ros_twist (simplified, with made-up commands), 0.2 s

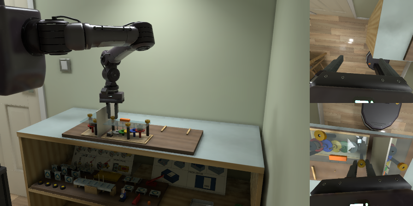R 454 -212 106, 0 0 -100, -20 98 0, 24. L 480 420 291, 0 0 -100, 0 -100 0, 110. Base. Camera -648 -799 497, 92 31 -25, 32 -95 0

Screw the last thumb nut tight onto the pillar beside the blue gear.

right_twist: {linear: {x: -0.001, y: -0.001, z: 0.000}, angular: {x: -0.03, y: -0.02, z: -1.01}}
right_gripper: {position: 0.016}
left_twist: {linear: {x: 0.000, y: 0.000, z: 0.000}, angular: {x: 0.00, y: 0.00, z: 0.00}}
left_gripper: {position: 0.110}
cmd_vel: {linear: {x: 0.000, y: 0.000}, angular: {z: 0.00}}
